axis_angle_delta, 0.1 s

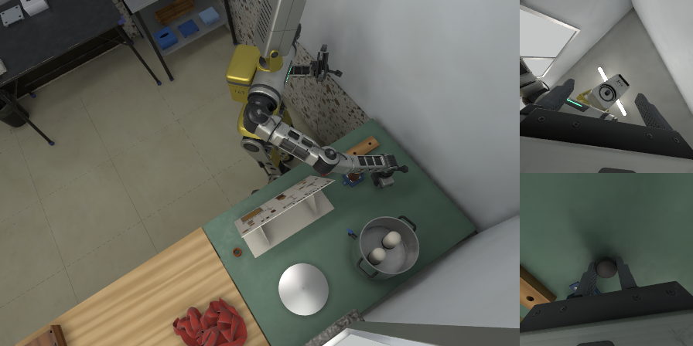R 571 -181 22, 0 0 -100, 54 -84 0, 34. L 219 149 366, 10 -47 88, -10 87 47, 110. Base. Camera 365 -840 1525, -20 35 -92, 95 29 -10

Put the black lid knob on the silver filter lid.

right position: 0.0 0.0 0.1; gripper: 2.4
left position: 0.0 0.0 0.0
base: 0.0 0.0 0.0
